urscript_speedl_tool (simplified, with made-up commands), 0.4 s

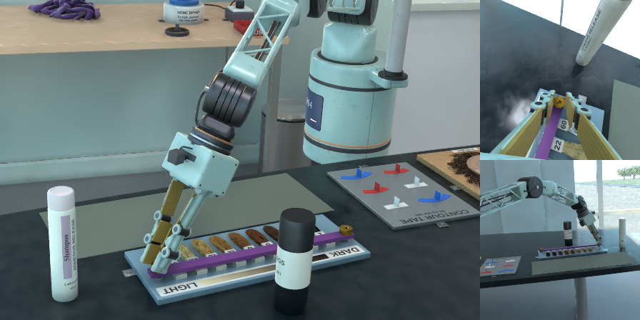R -123 773 1328, -38 88 -28, -62 -1 79, 27. Camera 839, 2 39 92, 100 -5 0

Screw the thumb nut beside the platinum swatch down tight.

speedl(in_tool([0.000, -0.004, 0.000, 0.00, 0.00, 0.02]), a=5)
rq_move(194)
